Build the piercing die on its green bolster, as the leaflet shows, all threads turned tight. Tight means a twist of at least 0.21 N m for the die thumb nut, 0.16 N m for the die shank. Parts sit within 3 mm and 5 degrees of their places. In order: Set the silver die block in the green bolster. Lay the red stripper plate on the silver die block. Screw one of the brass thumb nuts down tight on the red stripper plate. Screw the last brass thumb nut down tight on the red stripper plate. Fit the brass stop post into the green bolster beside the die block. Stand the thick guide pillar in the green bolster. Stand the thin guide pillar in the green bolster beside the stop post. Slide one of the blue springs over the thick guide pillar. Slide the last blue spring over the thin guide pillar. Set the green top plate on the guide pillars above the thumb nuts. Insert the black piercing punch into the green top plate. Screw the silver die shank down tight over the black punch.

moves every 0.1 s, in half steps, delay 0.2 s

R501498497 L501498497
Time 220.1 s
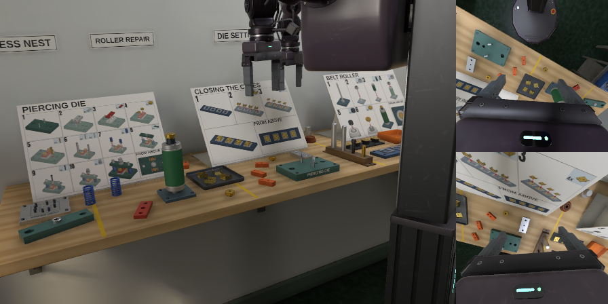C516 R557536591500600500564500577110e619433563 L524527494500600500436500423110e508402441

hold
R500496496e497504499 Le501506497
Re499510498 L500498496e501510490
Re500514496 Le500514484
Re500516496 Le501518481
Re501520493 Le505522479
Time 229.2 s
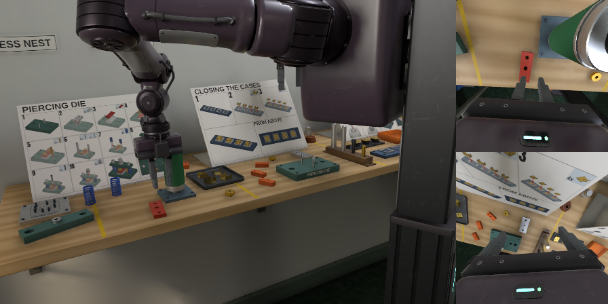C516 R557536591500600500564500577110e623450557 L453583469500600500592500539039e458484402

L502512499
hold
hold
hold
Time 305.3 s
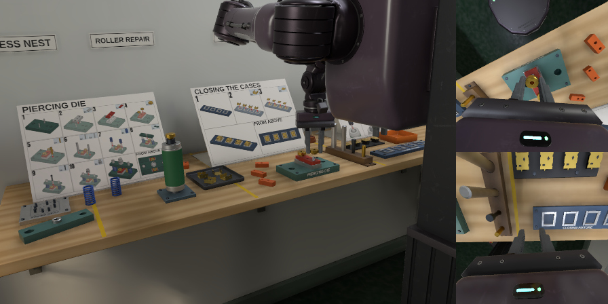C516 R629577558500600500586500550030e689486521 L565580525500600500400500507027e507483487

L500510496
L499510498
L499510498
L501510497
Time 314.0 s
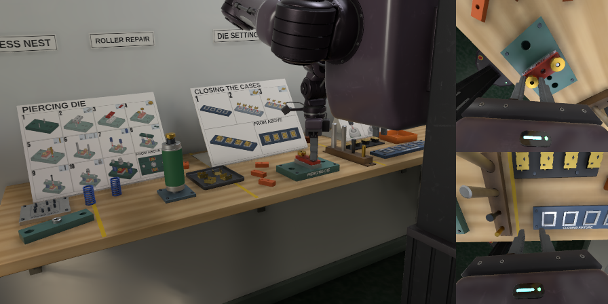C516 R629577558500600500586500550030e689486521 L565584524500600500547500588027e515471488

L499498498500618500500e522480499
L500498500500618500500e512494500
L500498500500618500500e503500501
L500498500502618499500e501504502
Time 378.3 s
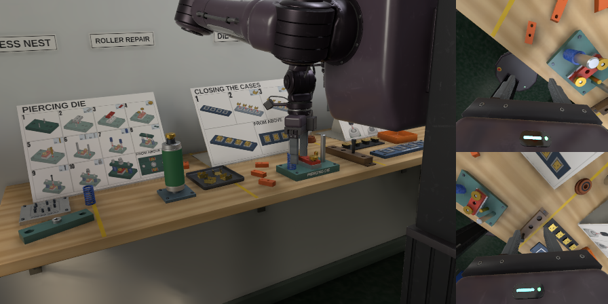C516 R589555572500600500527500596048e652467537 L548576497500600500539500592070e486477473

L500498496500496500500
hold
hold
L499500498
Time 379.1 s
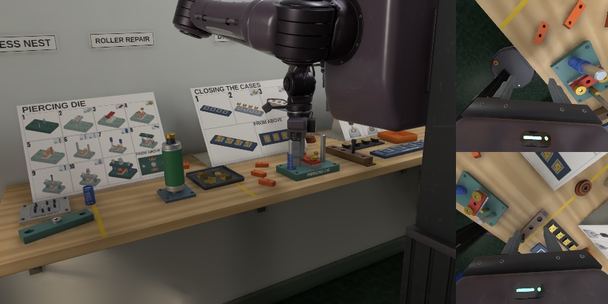C516 R586555572500600500525500597048e648467538 L545577495499600500530501595070e482478471

B515542537
B517549543
B519555547
B520559551
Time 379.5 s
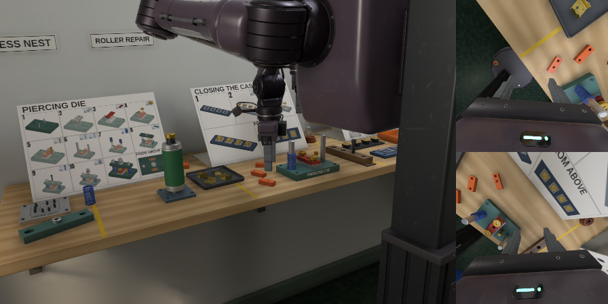C516 R550555567500600500515500599048e617467541 L518577487500600500519500598070e459478455

B521561554
B521563555
L501498497 B521563554
B520560552
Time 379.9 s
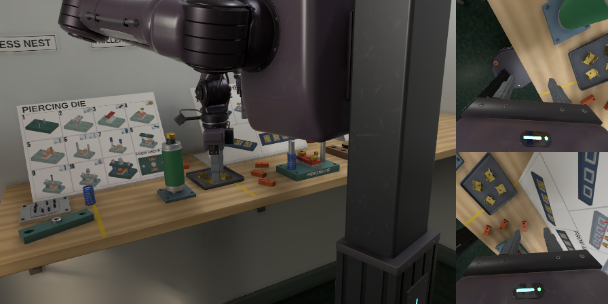C516 R500555554500600500498500600048e571467538 L482577469500600500503500600070e428478429

B519556550
B518551545
B516545539
B513537532
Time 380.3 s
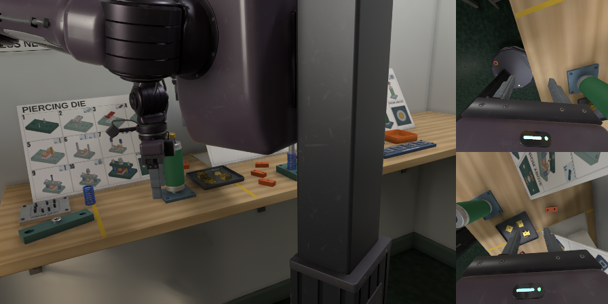C516 R455555534500600500483500599048e528467529 L451577447500600500488500599070e404478400

B510528525
B507519517
B503509508
hold
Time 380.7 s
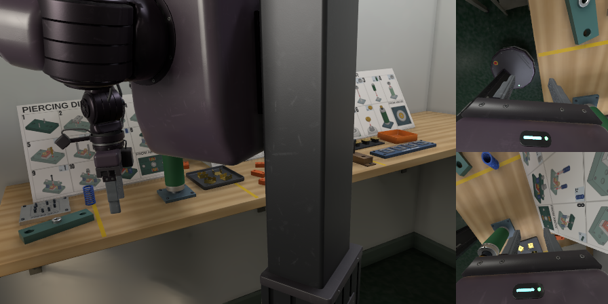C516 R433555520500600500475500597048e506467522 L435577433500600500480500598070e393478383

hold
hold
hold
hold
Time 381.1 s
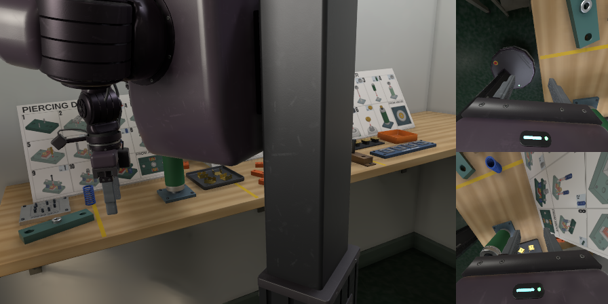C516 R434555521500600500475500597048e506467522 L436577434500600500480500598070e393478382

hold
hold
hold
L492500502500496500500
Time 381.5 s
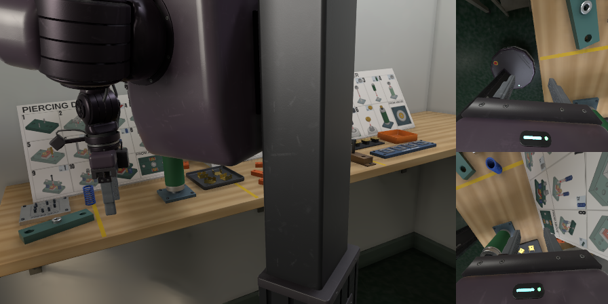C516 R433555520500600500475500597048e505467521 L435577434500600500480500598070e393478382

L477502508500492500500
L456506515500484500500
L436508521500476500500
L420510528500470500500
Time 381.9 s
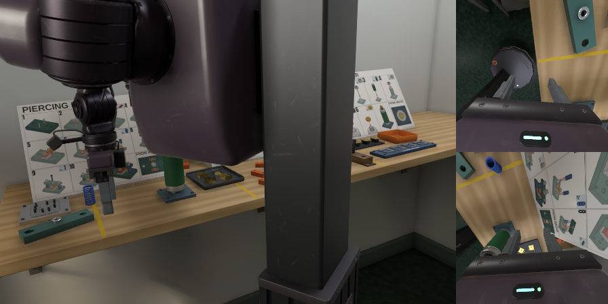C516 R433555520500600500475500597048e505467521 L430578436500600500473500596070e392479381

L411512533501468502500
L408512537501466502500e499508503
L410512536500466500500e501508511
L417510532501470502500e502508512
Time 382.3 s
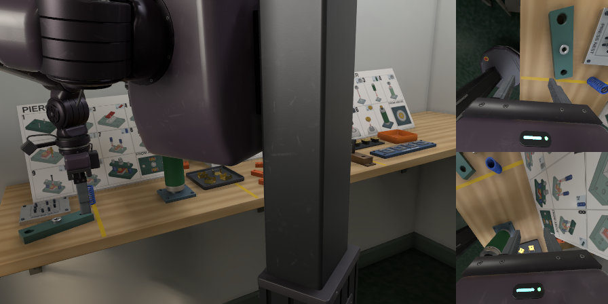C516 R433555520500600500475500597048e505467522 L411581443500600499451501587070e391481379

L430508527501474502500
L451504518501480502500
L471502509501488502500
L489502501
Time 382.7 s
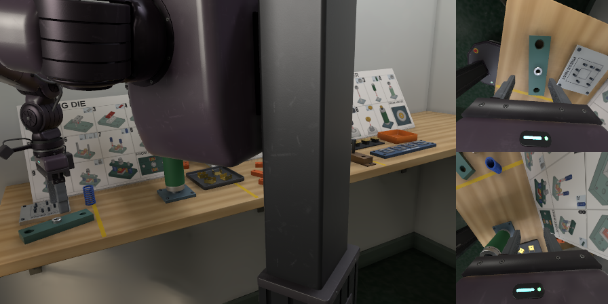C516 R433555520500600500475500597048e506467522 L395583450500600499434500575070e392483382

L499500498
hold
hold
L499510498
L498526496
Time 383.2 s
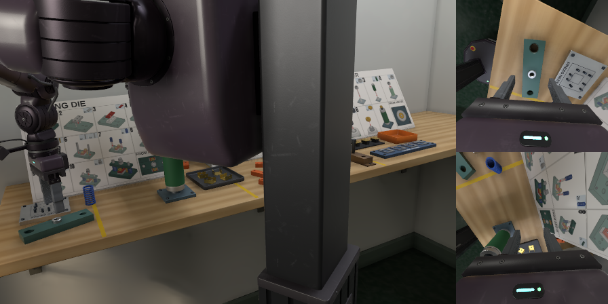C516 R433555520500600500475500597048e506467522 L394583450500600500433500574070e392483382

L500542496502500499500
L501550497
L501544497
L503532496
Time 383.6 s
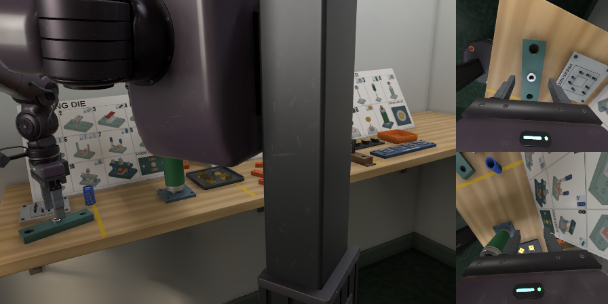C516 R433555520500600500475500597048e506468521 L394590450500600500433500574070e392488384

L504516498
hold
hold
hold
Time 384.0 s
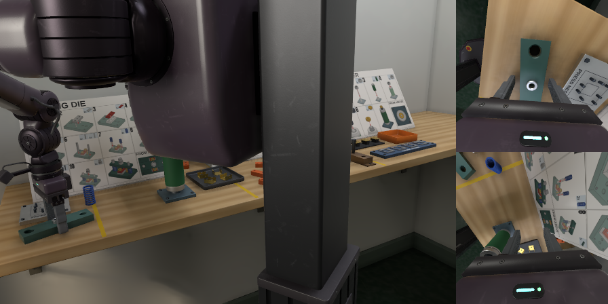C516 R433555520500600500475500597048e506467522 L394596450500600500433500574070e392491384

L499498498500498500460
L501498497500498500460
L501498497500500500460
hold
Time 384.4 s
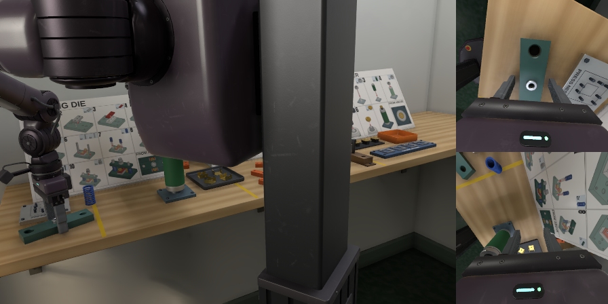C516 R433555520500600500475500597048e506467522 L394596450500600500432500574070e392491384

L501498497500500500460
L501498497500500500460
L501498497500500500490
L501498497500500500490
R496502493 L501492497500500500490
R489508483500498500500 L503480496
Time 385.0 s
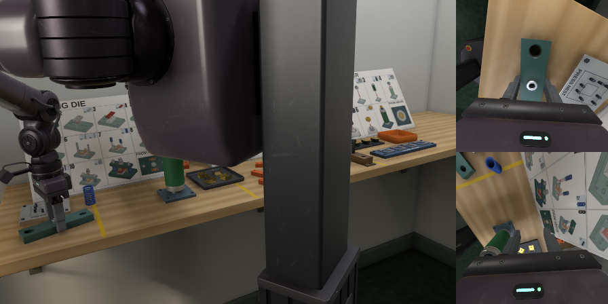C516 R433555520500600500475500597048e506467521 L394596450500600500433500574048e392491384

R474518469500494500500 L514464483500504500500
R456530449500490500500 L536452462502508499500e493466470
R443540433501490502500 L556448440502512499500
R435546426503488501500 L566450425500514500500
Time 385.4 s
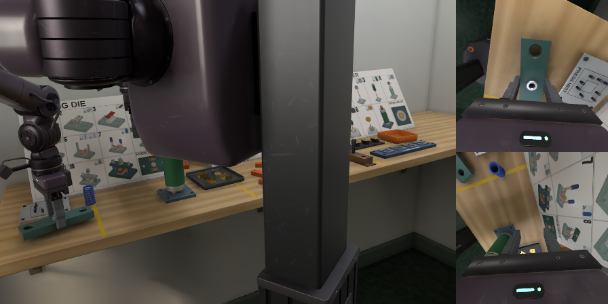C516 R427559514501600499471501596048e499469520 L397591446500600500435500576048e391487380

R433550423500486500500 L570458420500516500500
R429550425500486500500e412530448 L571462422500518500500
R434548429501488502500e419530444 L571462425500516500500
R438544433501488502500e427532442 L566464429500514500500
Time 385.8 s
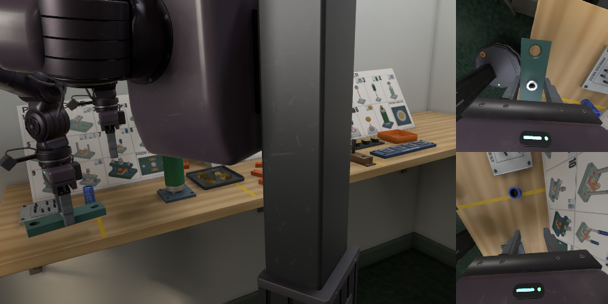C516 R412570498501600500462500593048e480475511 L412582430500600500444500583048e389482367

R452534446501490502500 L554470445497512499500
R469522464 L535478465497508499500
R485512485498498501500 L521486484500504500500
R498504496 L511492494
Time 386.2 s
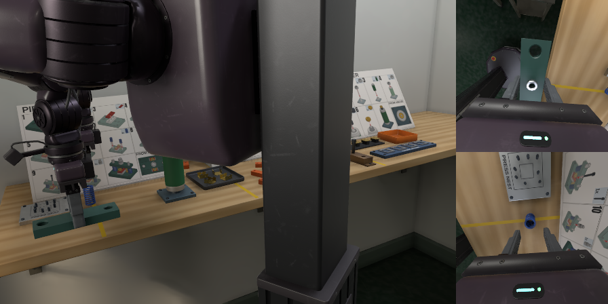C516 R400578486501600501456500590048e468480501 L423577417500600500452500588048e389479360

hold
R503498501501500502500 L503492501
hold
hold
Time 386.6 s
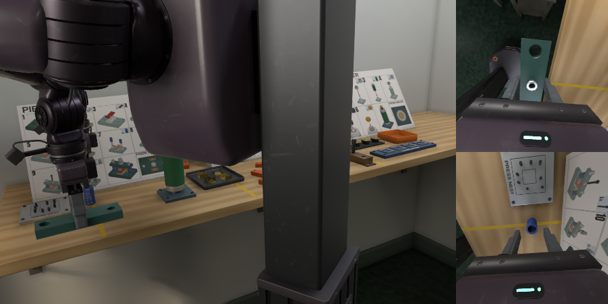C516 R400579486500600500455500589048e468481500 L424577417500600500452500588048e389479359

R504498500
hold
L505494502
L506494503
hold
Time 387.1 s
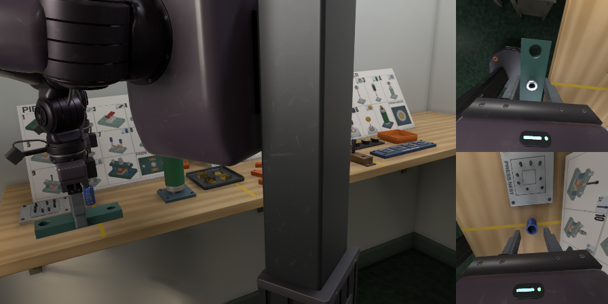C516 R399579486500600500455500589048e468481500 L424577417500600500452500588048e389479359

hold
hold
R506508499
R507520501
R507536501
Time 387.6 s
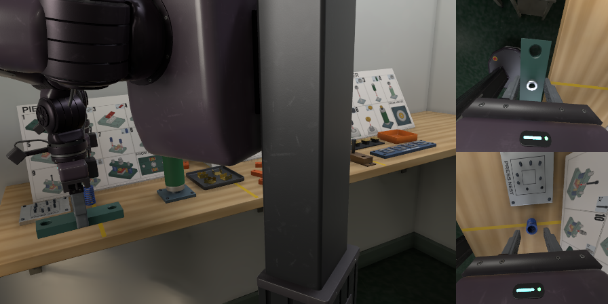C516 R399579486500600500455500589048e468481500 L424577417500600500452500588048e389479360

R507544501
R505540502
R503526501
R504512498
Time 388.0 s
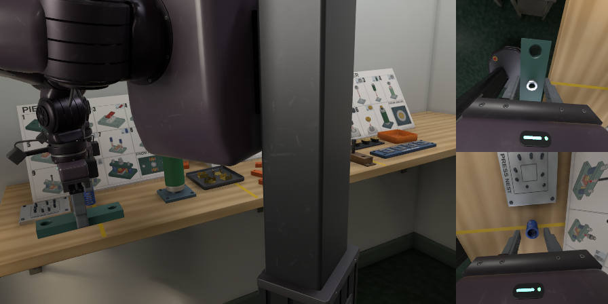C516 R400588486500600500455500590048e467486500 L424577417500600500452500588048e389479360

hold
hold
hold
hold
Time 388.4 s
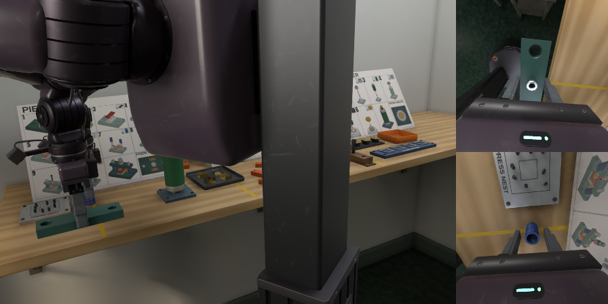C516 R400590486500600500455500589048e466488500 L424577417500600500452500588048e389479360

hold
hold
R504496500
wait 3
R504498500500500500460
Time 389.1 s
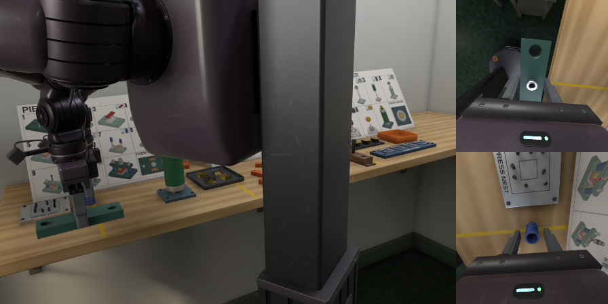C516 R401590486500600500455500589048e467487500 L424577417500600500452500588048e389479360

R504498500500500500460
R504498500500500500460
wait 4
R503500501500500500460
R503500501500500500470
hold
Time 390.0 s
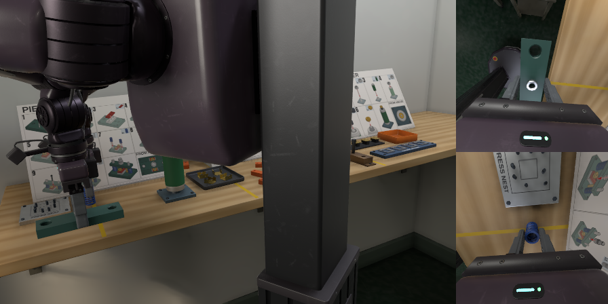C516 R400590486500600500455500589028e467487500 L424577417500600500452500588048e389479360

R504494500
R504484500
R506464506
R512444518498504501500e513468511
R521430530498508501500e525458521
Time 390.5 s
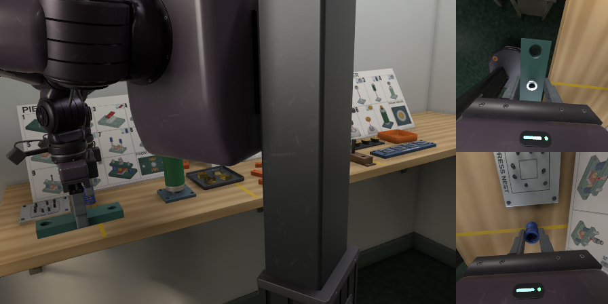C516 R401588486501600500455500589027e467485501 L424577417500600500452500588048e389479360

R528422544500512500500e532456526 Le503494501
R529422545500512500500
R526430543500512500500
R520446532500508500500
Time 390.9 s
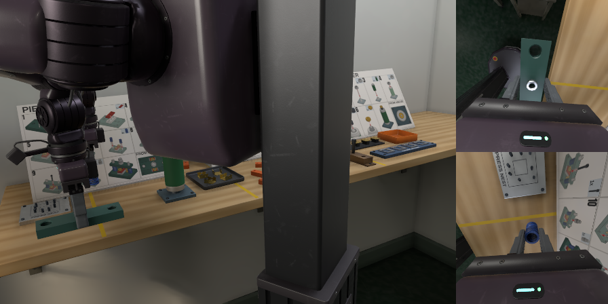C516 R405573494500600500462500592027e475475507 L424577417500600500452500588048e389479360

R513462520500506500500
R510480510
hold
hold
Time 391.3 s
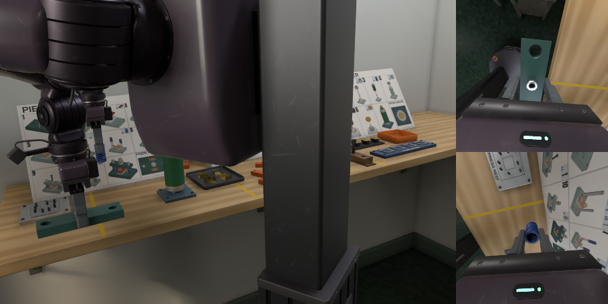C516 R408562500500600500467500594027e480471509 L424577417500600500452500588048e389479360

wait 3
R504498498
hold
hold
B499499500
R504498498 B497494500
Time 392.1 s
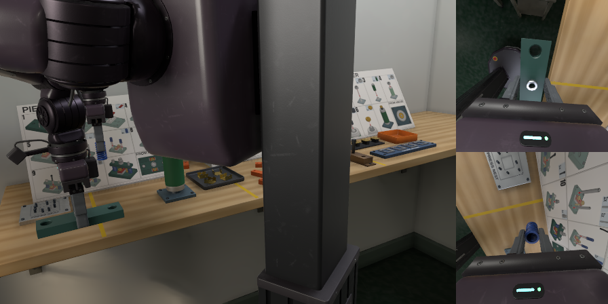C516 R408562500500600500467500594027e480471509 L424577417500600500452500588048e389479360

B493487500
B489481500
B485475500
B482468500
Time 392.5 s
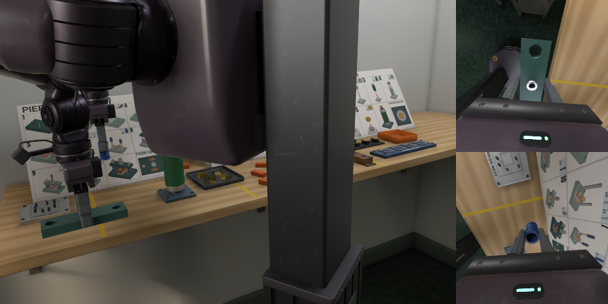C516 R412562502500600500467500594027e485471512 L429577419500600500452500588048e394479363

B479463501
B476458501
B473454500
B470450500
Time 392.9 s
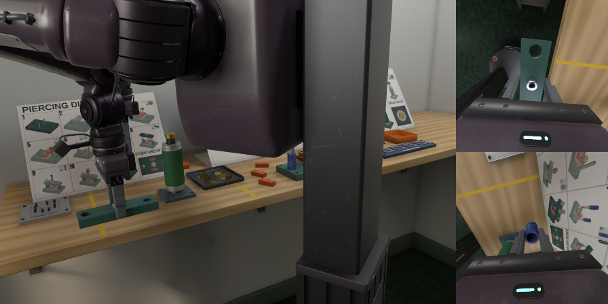C516 R429562511500600500467500594027e501471520 L446577428500600500452500588048e411479371

B468446500
B467443500
B466441500
B465440501
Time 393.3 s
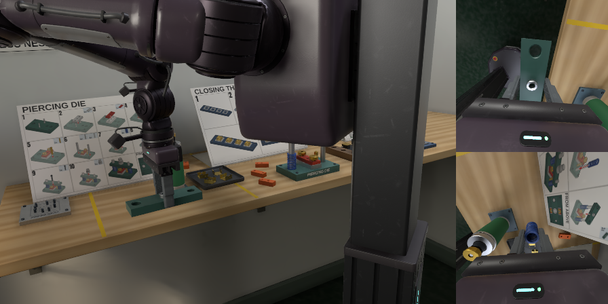C516 R454562522500600500467500594027e526471532 L470577439500600500452500588048e435479383

B465438501
B465439500
B465439500
B466441500
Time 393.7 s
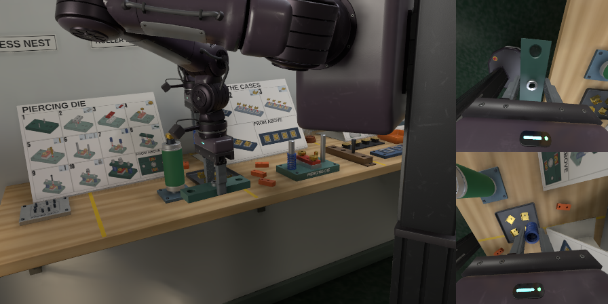C516 R481562537500600500467500594027e553471546 L498577453500600500452500588048e463479396

B467443500
B468446500
B470449501
B473452501
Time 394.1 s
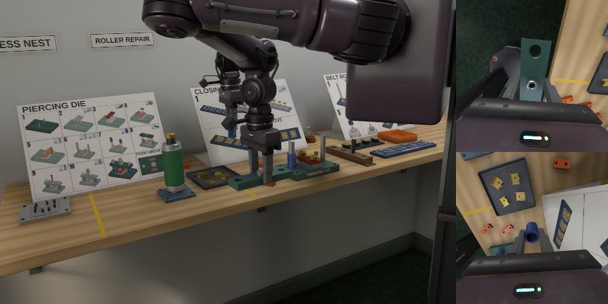C516 R508562550500600500467500594027e579472559 L524577467500600500452500588048e489479409

B475457500
B478462500
B481467500
B485473500
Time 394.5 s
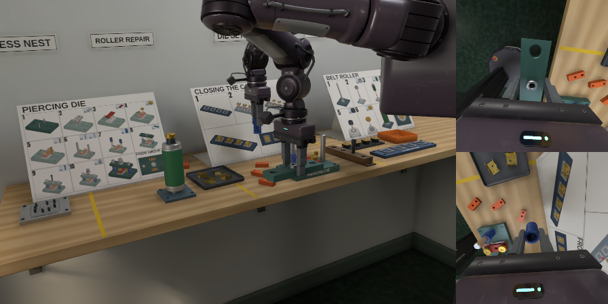C516 R528562560500600500467500594027e599472569 L545577477500600500452500588048e509479419

B488480500
B492486500
B495492500
hold
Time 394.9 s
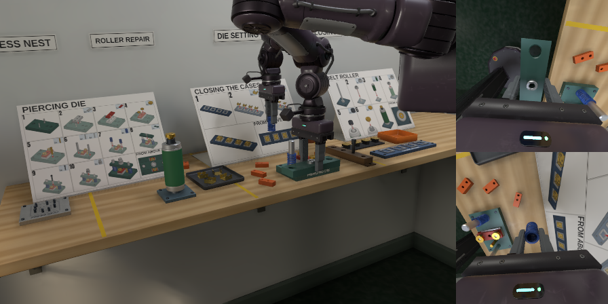C516 R538562565500600500467500594027e609472574 L554577482500600500452500588048e519479424

hold
hold
hold
hold
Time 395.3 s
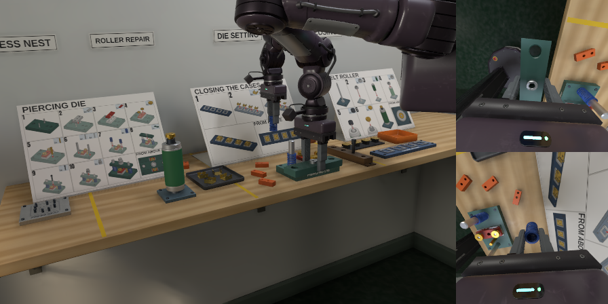C516 R538562565500600500466500594027e610472574 L555577482500600500452500588048e520479424

hold
R514496492500496500500
R526492481500492500500
R546486468500486500500
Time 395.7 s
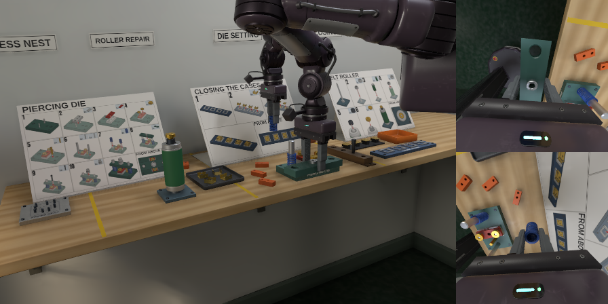C516 R539562564500600500465500594027e610471574 L555577482500600500452500588048e520479424

R566478455500478500500e539472517
R581476444500474500500e546460513
R590476439500472500500e546466513
R591476437499470498500e544478514
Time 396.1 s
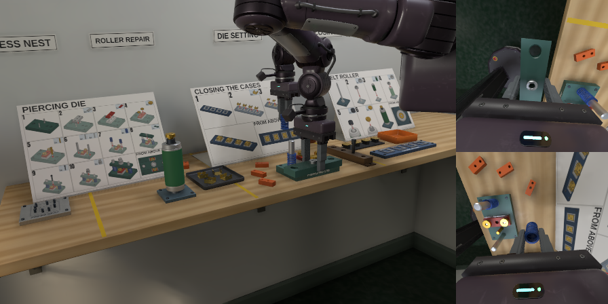C516 R552558555499600500452500587027e619465578 L555577482500600500452500588048e520479424

R589476438499470498500e541482512
R579490445499472498500
R567502452499476498500
R541516471499484498500
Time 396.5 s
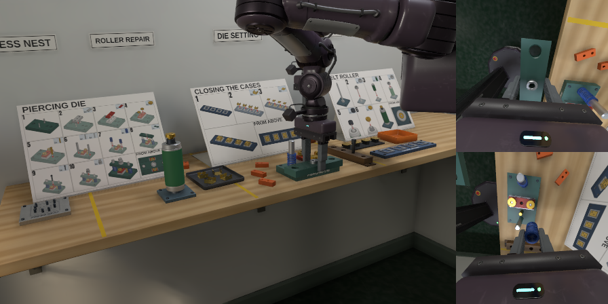C516 R571555542499600500433499575027e629461581 L555577482500600500452500588048e520479424

R515522490500492500500
R504516498
hold
hold
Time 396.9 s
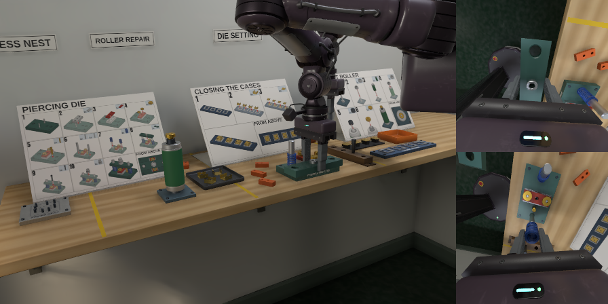C516 R575558538500600500428500569027e629463582 L555577482500600500452500588048e520479424

hold
hold
hold
R502504499
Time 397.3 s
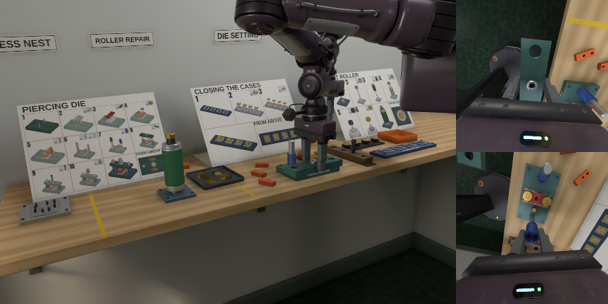C516 R576558538500600500428500569027e629463582 L555577482500600500452500588048e520479424

R501508497
R501510497
R502510499
R502510499
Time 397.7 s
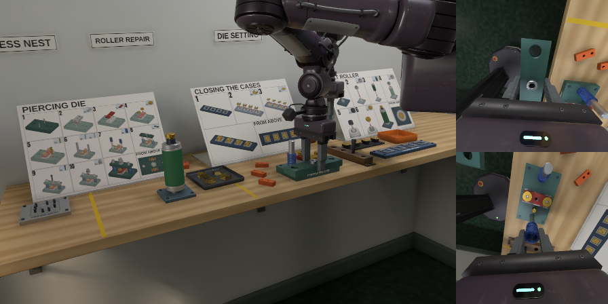C516 R575560538500600500428500569027e628464582 L555577482500600500452500588048e520479424

R502510499
R504510498
R504506500
R503502501
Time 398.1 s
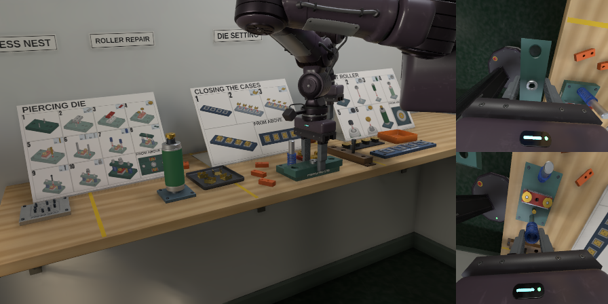C516 R575563538500600500428500569027e627465583 L555577482500600500452500588048e520479424

hold
hold
R504508498
R504520498
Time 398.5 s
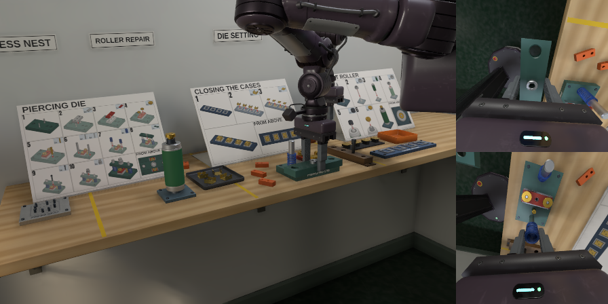C516 R575563538500600500428500569027e627466583 L555577482500600500452500588048e520479424

R502534499e486514499
R502546499e481520499
R504552498e479526500
R504552498
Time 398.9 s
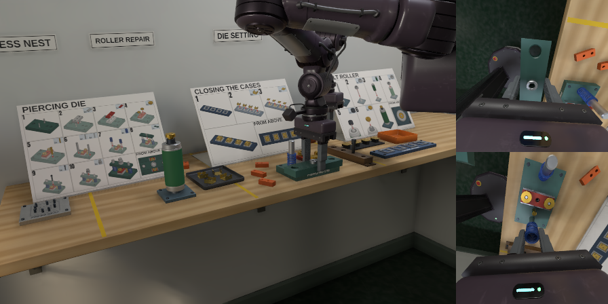C516 R575571538500600500428500569027e625469583 L555577482500600500452500588048e520479424

R502548499
R502542499
R504530498
R504518498
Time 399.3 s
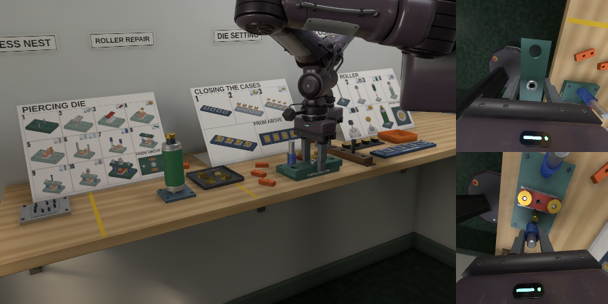C516 R575582538500600500428500569027e621475583 L555577482500600500452500588048e520479424

R504508500
R503502501
hold
hold
